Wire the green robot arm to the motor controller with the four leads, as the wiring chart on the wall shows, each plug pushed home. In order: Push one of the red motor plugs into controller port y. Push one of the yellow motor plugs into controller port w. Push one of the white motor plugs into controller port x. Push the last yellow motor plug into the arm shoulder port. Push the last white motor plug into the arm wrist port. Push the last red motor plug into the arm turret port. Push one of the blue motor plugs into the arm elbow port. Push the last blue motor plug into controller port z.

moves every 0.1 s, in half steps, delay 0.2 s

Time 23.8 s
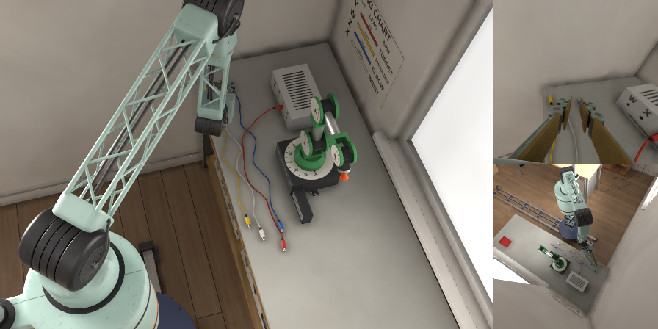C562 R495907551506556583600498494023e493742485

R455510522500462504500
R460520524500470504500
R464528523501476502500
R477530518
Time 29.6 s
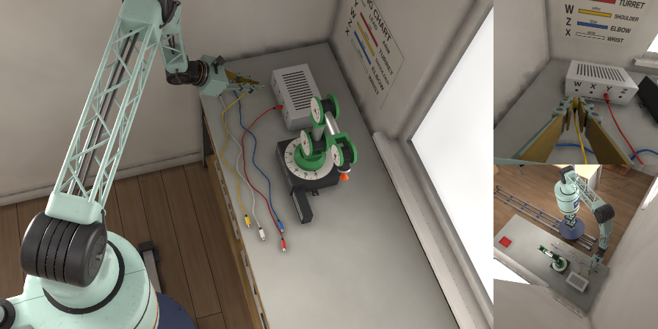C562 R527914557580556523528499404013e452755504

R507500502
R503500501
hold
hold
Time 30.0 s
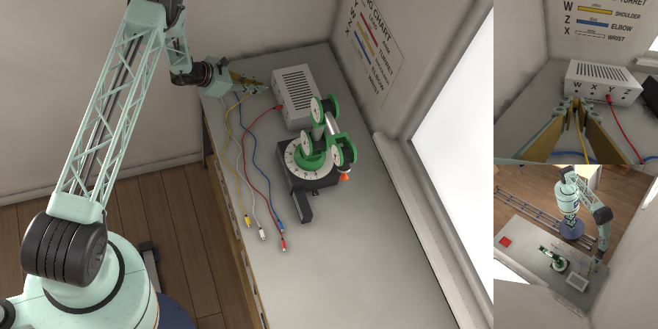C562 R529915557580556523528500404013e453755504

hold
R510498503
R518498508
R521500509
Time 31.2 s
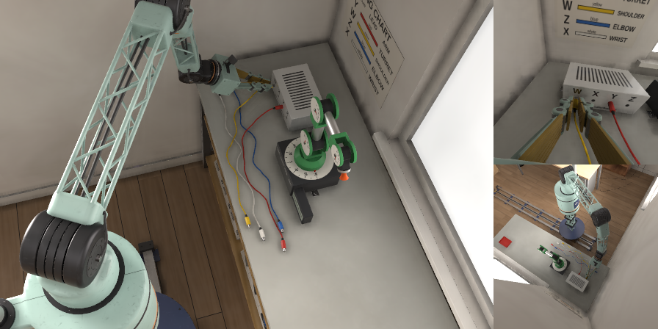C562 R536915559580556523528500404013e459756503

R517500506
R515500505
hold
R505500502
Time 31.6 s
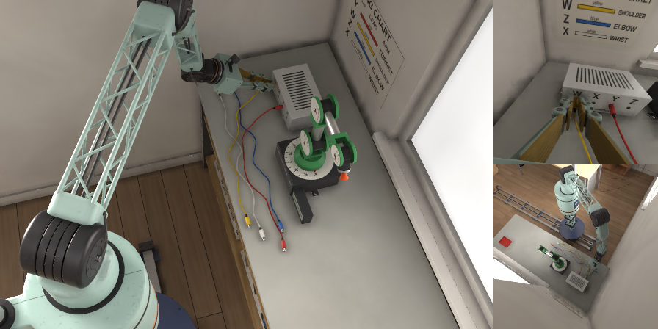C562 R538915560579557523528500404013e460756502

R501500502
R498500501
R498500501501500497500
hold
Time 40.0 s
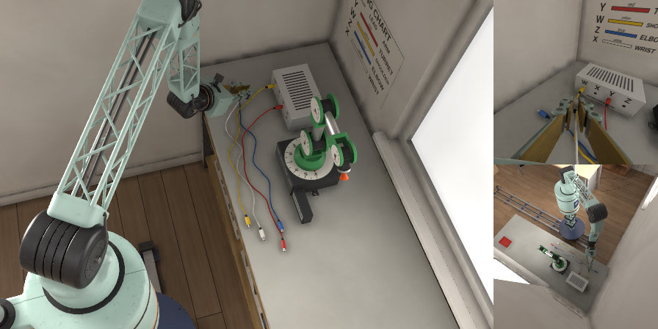C562 R520907546566556551561501420013e462742499

R528512494497538499500
R528520494497532499500
R527530498499522498500
R523534504500512500500
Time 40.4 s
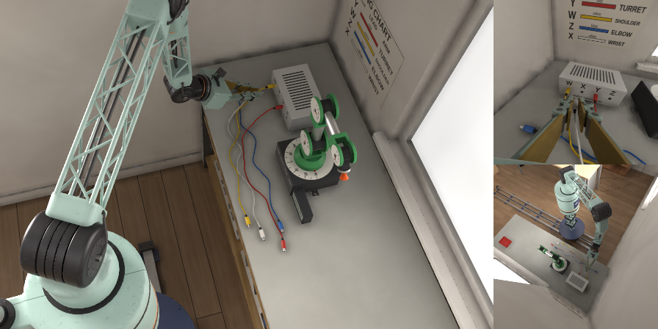C562 R526909544577556530536500407013e456746501

R522526507
R522512507
R515502505
R507502502500500500500
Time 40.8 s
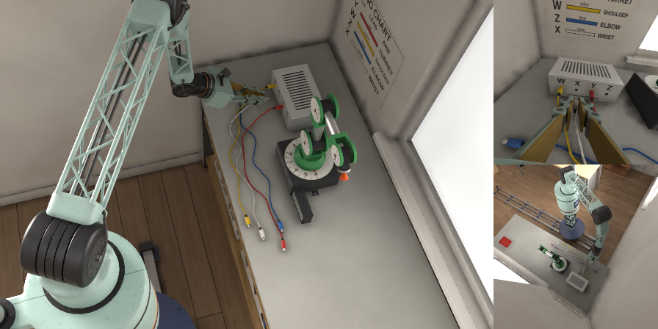C562 R531915545580556523528500404013e458752502

hold
hold
hold
R508498503
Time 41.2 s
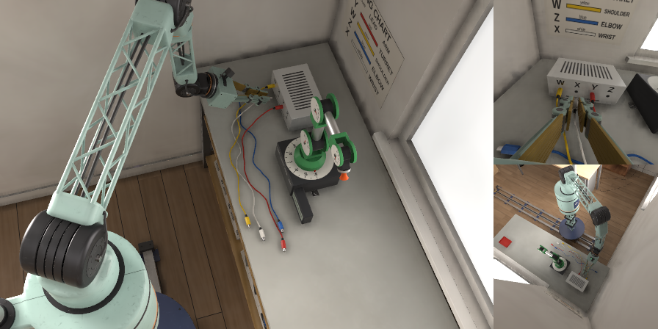C562 R533915545580556523528500404013e459752502

R517496506
R520496507
R518498508
R516498507
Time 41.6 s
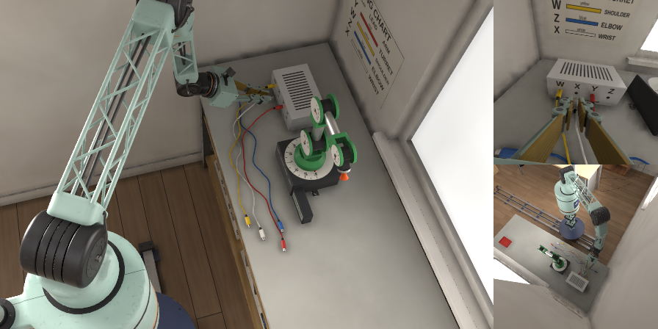C562 R535915546580556523528500404013e461752501

R514500503
R511500502
R512500504
R515500505
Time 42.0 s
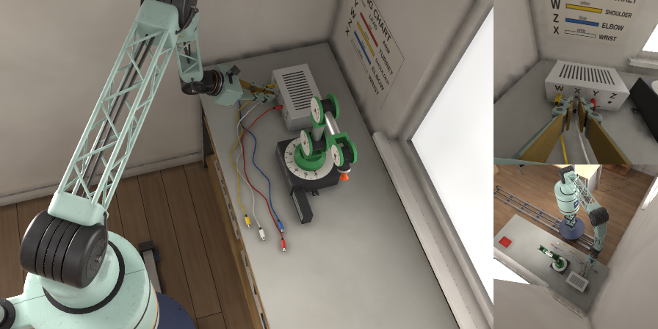C562 R539914547580556523528500404013e463753501

R517500504
R517500504
R517500506
hold
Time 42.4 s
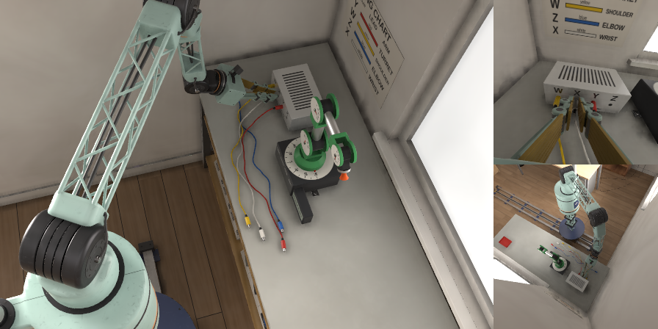C562 R541914548579556523528500404013e465752500

hold
R505500502
R500500500
R498500501
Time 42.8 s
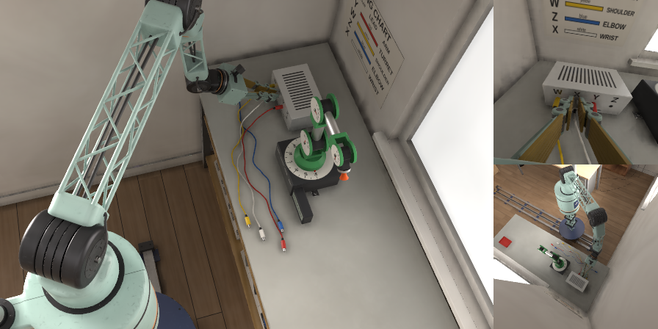C562 R542914548579557523528500404013e465752500

R497500499
hold
hold
R497500499500500500514
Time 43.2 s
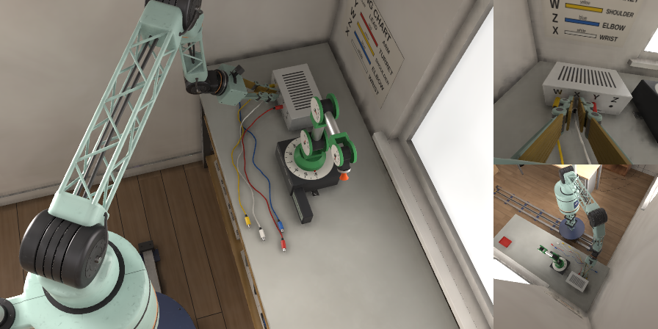C562 R542914548580556523528500404013e465753500

R497500499500500500510
hold
hold
hold
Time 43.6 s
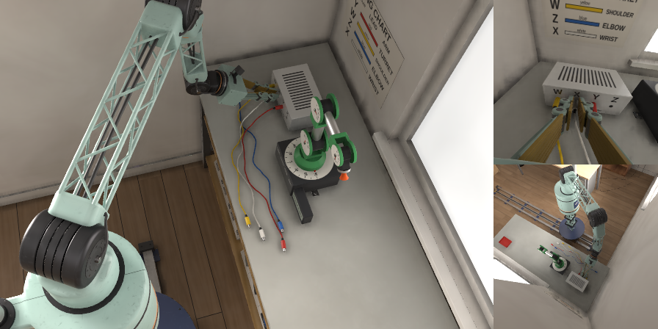C562 R541915548580556524528500404017e465753500

hold
hold
hold
R487484494
R473468485500502500500
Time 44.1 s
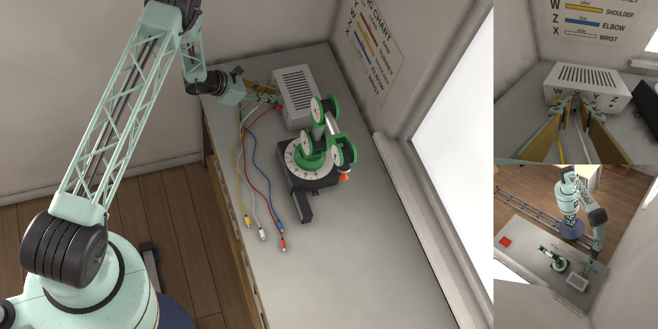C562 R541914548580556523528500404023e465753500

R461460461500508500500
R463468437500516500500
R469482420498524501500
R477492414498534501500
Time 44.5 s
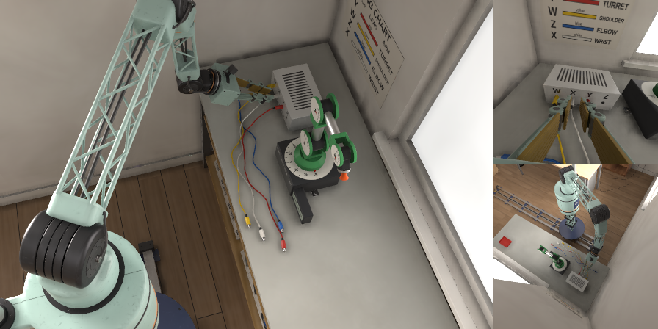C562 R534907540580556520524501403023e459744500

R485500418498538501500
R487502421498540501500
R486502424498542501500
R486504424496542501500
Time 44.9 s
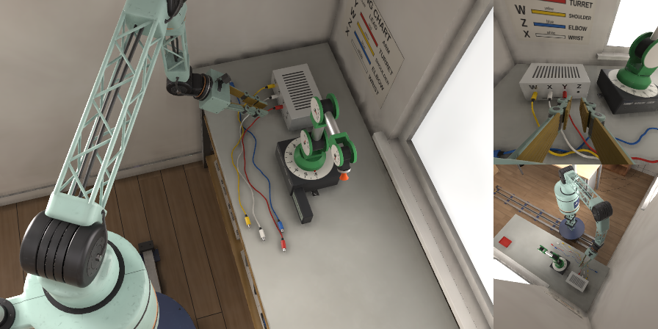C562 R530906522582557501500502400023e455742501

R486504426496540501500
R488502425498540501500
R488502425498540501500
R488502425496540501500
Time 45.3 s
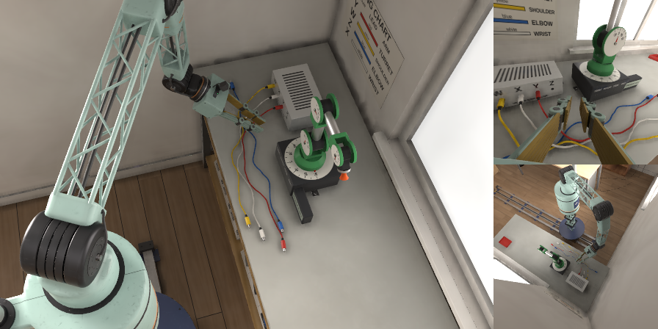C562 R526906505579558478472502404023e454742501

R488502425497540503500
R488502425499540503500
R489502423499540503500
R490504424499540503500
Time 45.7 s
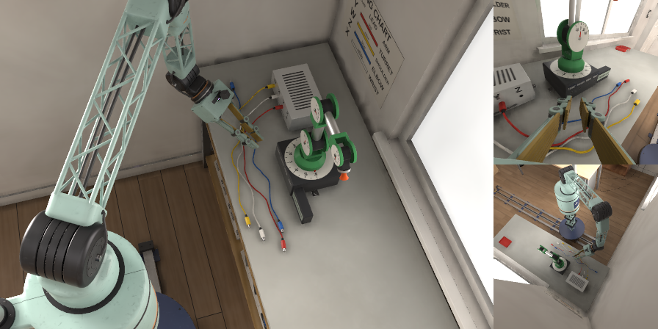C562 R524907489569558458447502415023e458742500

R490502424499540503500
R490502424499540503500
R490502424499540503500
R490502424497540503500
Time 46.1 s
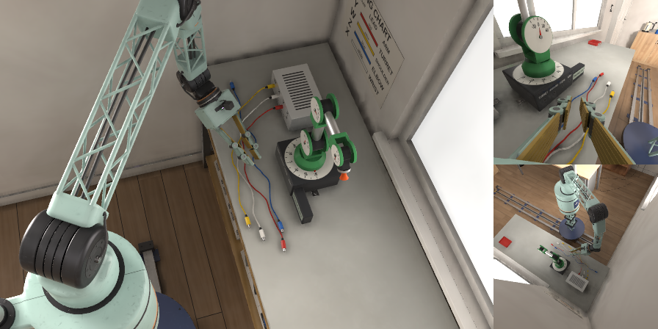C562 R521907472555559441425502433023e466742497

R489502423497540503500
R488502419499540503500
R488506414501536502500
R489510412500530504500
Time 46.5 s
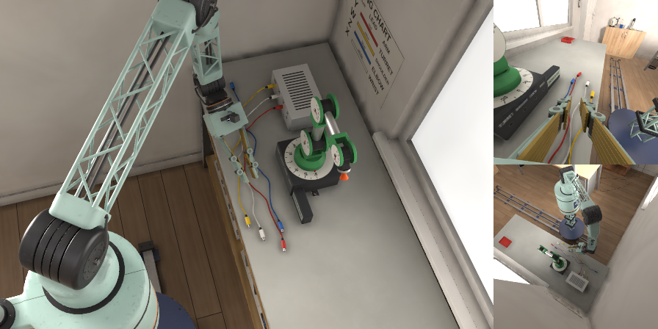C562 R519907455536560428410501456023e478742492

R492518424499520503500
R495526442499512503500
R497528465
R500522483
